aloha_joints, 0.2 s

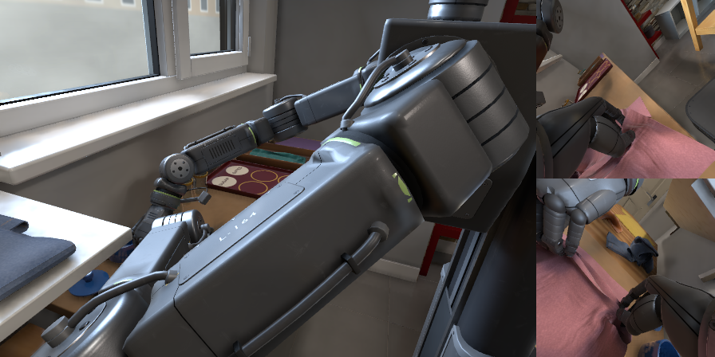R joints 60 16 -86 69 89 -44 -48, 516 51 41, 6 1 -100, 2 100 2, 0, tips 17 39 100, 18 47 106, 4 32 102, -11 39 102, -23 40 92. L joints 49 46 -86 112 -111 42 148, 365 59 42, 5 -2 -100, 2 100 -2, 0, tips 17 -38 100, 18 -49 105, 4 -37 105, -11 -38 103, -23 -39 92. Torso joints 773. Base. Camera 120 506 514, 28 -86 -43, -94 -34 5
[0.847, 0.806, -1.503, 1.958, -1.929, 0.727, 2.588, 0.00, 0.017, -0.038, 0.100, 0.018, -0.049, 0.105, 0.004, -0.037, 0.105, -0.011, -0.038, 0.103, -0.023, -0.039, 0.092, 1.044, 0.271, -1.503, 1.197, 1.560, -0.771, -0.839, 0.00, 0.017, 0.039, 0.100, 0.018, 0.047, 0.106, 0.004, 0.032, 0.102, -0.011, 0.039, 0.102, -0.023, 0.040, 0.092, 0.773, 0.000, 0.000, 0.000]

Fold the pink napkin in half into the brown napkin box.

[0.887, 0.833, -1.472, 2.039, -1.917, 0.787, 2.644, 0.00, 0.017, -0.059, 0.088, 0.017, -0.031, 0.097, 0.005, -0.028, 0.099, -0.011, -0.038, 0.103, -0.023, -0.040, 0.092, 1.101, 0.312, -1.512, 1.312, 1.498, -0.788, -0.726, 0.00, 0.016, 0.059, 0.088, 0.016, 0.027, 0.096, 0.005, 0.028, 0.100, -0.011, 0.039, 0.102, -0.023, 0.041, 0.092, 0.773, 0.000, 0.000, 0.000]
